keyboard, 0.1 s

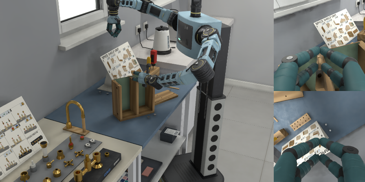R -153 600 2135, 0 100 0, -88 0 -47, 0, tips 19 -6 130, 19 7 131, -19 7 131, -19 -7 131. L -5 774 1840, -51 17 84, 84 29 45, 0, tips 19 8 130, 19 -6 131, -19 -9 131, -19 11 131. Base. Camera 1869, 0 43 90, 100 0 0

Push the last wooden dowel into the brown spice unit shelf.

-
